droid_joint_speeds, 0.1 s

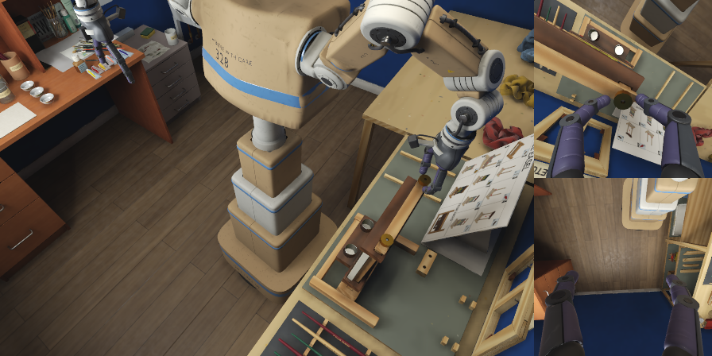R joints 146 26 -114 104 -83 48 70, 338 -231 541, 0 0 -100, 0 100 0, 126, tips 0 -74 146, 0 74 147. L joints 152 28 77 124 41 35 135, 30 561 400, 2 -12 -99, -80 -59 6, 36, tips 0 27 146, 0 -26 147. Torso joints 646. Base. Camera 643 673 1100, -41 -46 -79, -68 73 -6

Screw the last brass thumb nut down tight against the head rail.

[0.00, 0.00, 0.00, 0.00, 0.00, 0.00, 0.00, 0.00, 0.000, 0.000, 0.000, 0.000, 0.000, 0.000, -0.11, 0.03, -0.03, -0.06, 0.14, 0.06, -1.14, 0.75, 0.000, -0.038, 0.000, 0.000, 0.053, 0.000, 0.000, 0.000, 0.000, 0.00]
